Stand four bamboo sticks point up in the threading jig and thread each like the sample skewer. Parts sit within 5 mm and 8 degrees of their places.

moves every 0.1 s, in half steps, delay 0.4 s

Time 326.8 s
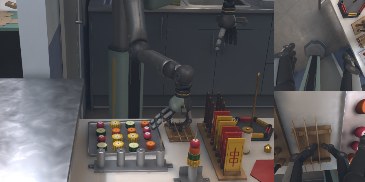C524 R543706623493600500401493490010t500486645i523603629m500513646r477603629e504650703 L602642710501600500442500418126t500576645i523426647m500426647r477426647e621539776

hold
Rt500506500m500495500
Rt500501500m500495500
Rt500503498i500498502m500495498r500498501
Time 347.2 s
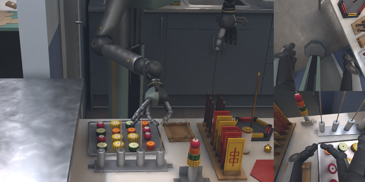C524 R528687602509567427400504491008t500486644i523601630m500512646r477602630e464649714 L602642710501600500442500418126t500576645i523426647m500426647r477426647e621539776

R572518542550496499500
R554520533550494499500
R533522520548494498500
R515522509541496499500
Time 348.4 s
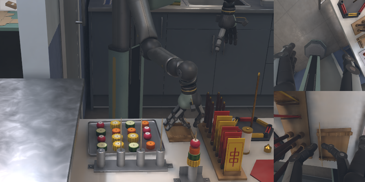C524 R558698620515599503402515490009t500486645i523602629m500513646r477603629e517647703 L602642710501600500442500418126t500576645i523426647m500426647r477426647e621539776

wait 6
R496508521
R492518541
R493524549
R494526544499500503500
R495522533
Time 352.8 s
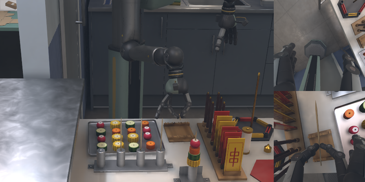C524 R540687618511589456401514504000t500491645i523591638m500508647r477591638e488655720 L602642710501600500442500418126t500576645i523426647m500426647r477426647e621539776

R408472432450500505500e420472498
R405472429448500506500e434474495
R406472428448500506500t500503499m500494497e456480494
R405472429450502505500e472484491
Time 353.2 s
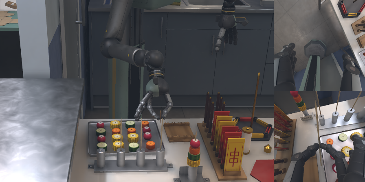C524 R517680599510563423401511497000t500491645i523591638m500508647r477591638e466651721 L602642710501600500442500418126t500576645i523426647m500426647r477426647e621539776

R405472431450502505500e485488481
R406476432454502505500e494492472
R413478438460502505500e503494463
R421484446469502503500e506492460
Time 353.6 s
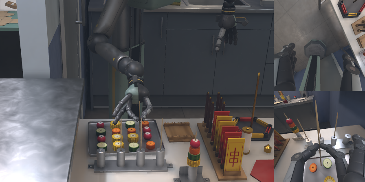C524 R496673583507531405400505494000t500491645i523591638m500508646r477591638e454646720 L602642710501600500442500418126t500576645i523426647m500426647r477426647e621539776

R430492457478502501500e504492461
R447494469487502499500
R463496481
R479496492497500499500
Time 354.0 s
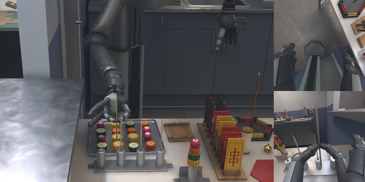C524 R479670570506507400400500494000t500491645i523591638m500508646r477591638e453644713 L602642710501600500442500418126t500576645i523426647m500426647r477426647e621539776

hold
R499498503
hold
hold
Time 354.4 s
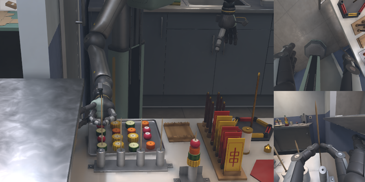C524 R470669565505500400400500495000t500491645i523591638m500508646r477591638e453642708 L602642710501600500442500418126t500576645i523426647m500426647r477426647e621539776

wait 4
R500504504498500501500
R500510504
R498514505
R498514505500502500500
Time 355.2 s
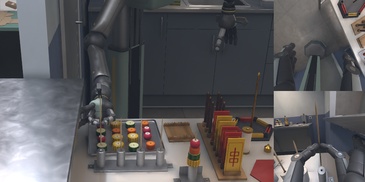C524 R470669565505500400400500495000t500491645i523591638m500508646r477591638e453642708 L602642710501600500442500418126t500576645i523426647m500426647r477426647e621539776

R500514504
R499510503
R499508503
R499508503
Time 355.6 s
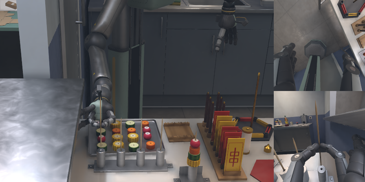C524 R470672565505500400400500495000t500491645i523591638m500508646r477591638e455643708 L602642710501600500442500418126t500576645i523426647m500426647r477426647e621539776

R499512503
R499518503
R499532503
R499540503
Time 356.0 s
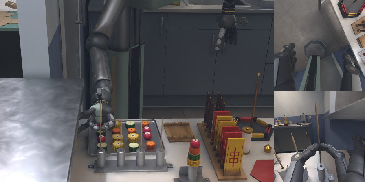C524 R470675566504500400400500496000t500491645i523591638m500508646r477591638e456644707 L602642710501600500442500418126t500576645i523426647m500426647r477426647e621539776

R499544503
R502542504
R500530504
R499518503
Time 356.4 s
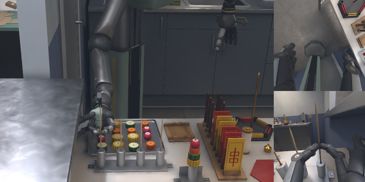C524 R470681565504500400400500496000t500491645i523591638m500508646r477591638e460645705 L602642710501600500442500418126t500576645i523426647m500426647r477426647e621539776

hold
hold
R499496503
hold
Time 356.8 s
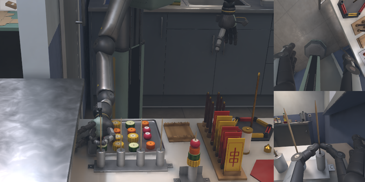C524 R470690566505500400400499495000t500491645i523591638m500508646r477591638e465646702 L602642710501600500442500418126t500576645i523426647m500426647r477426647e621539776

Rt500503499m500496499
Rt500501500m500499500
Rt500499500m500501500
hold
R499496503498500501500t500499500
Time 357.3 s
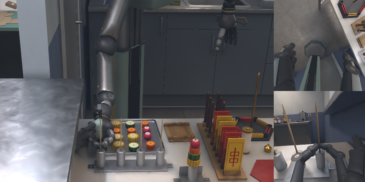C524 R470690566504500400400499496000t500491645i523591638m500508646r477591638e465646702 L602642710501600500442500418126t500576645i523426647m500426647r477426647e621539776

R498496505t500499500m500501500
R500494511t500496500m500503500
R502486528501500502500t500493500i500504498m500506500r500504497
R505476546502500504500t500494500i500508495m500505500r500508495
